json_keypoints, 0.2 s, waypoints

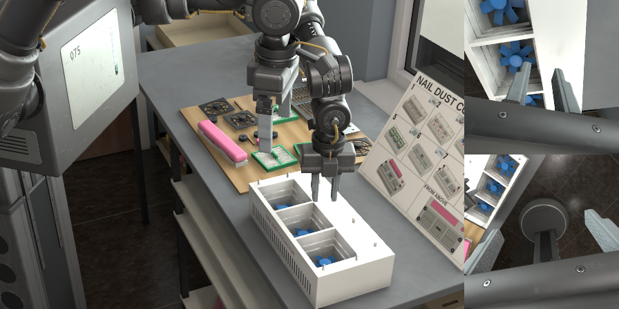R 518 -98 434, 0 0 -100, 0 -100 0, 110. L 570 143 136, 0 0 -100, 95 32 0, 30. Base. Camera 752 -1014 988, -27 80 -54, 95 31 -1
{"right": {"points": [518.3, -98.4, 554.3, 518.2, -33.4, 434.3, 518.2, -163.4, 434.3]}, "left": {"points": [570.2, 142.4, 256.4, 594.0, 150.5, 136.5, 546.9, 134.8, 136.3]}, "base": [0.0, 0.0, 0.000]}

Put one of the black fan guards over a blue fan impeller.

{"right": {"points": [518.2, -99.1, 554.4, 518.1, -34.2, 434.3, 518.1, -164.2, 434.4]}, "left": {"points": [548.1, 198.2, 254.2, 571.7, 207.0, 134.3, 525.0, 190.1, 134.2]}, "base": [0.1, 0.0, 0.000]}
